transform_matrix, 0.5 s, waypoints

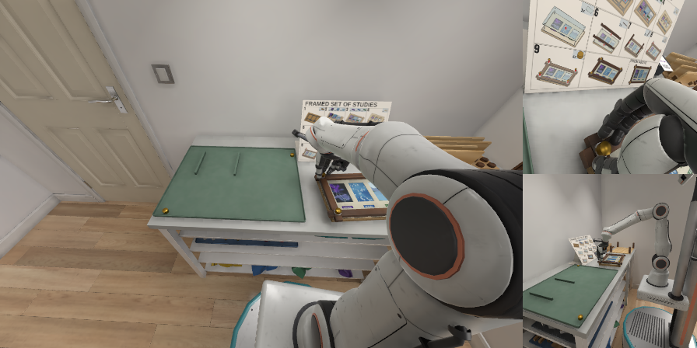R 601 -23 69, 0 0 -100, 75 -67 0, 27, tips 22 43 177, 34 91 179, 9 92 178, -14 57 86, -31 56 78. Base. Camera 21 168 609, 70 10 -71, 15 -99 0
matrix: 0.667 0.745 -0.005 0.601 0.745 -0.667 -0.004 -0.023 -0.006 -0.001 -1.000 0.069; gripper: 0.027; thumb: 0.022 0.043 0.177; index: 0.034 0.091 0.179; middle: 0.009 0.092 0.178; ring: -0.014 0.057 0.086; little: -0.031 0.056 0.078
base: 0.000 0.000 0.000

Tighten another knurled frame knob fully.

matrix: 0.668 0.744 -0.005 0.601 0.744 -0.668 -0.004 -0.023 -0.006 -0.001 -1.000 0.069; gripper: 0.010; thumb: 0.021 0.052 0.177; index: 0.034 0.080 0.178; middle: 0.009 0.083 0.178; ring: -0.014 0.057 0.094; little: -0.030 0.055 0.084
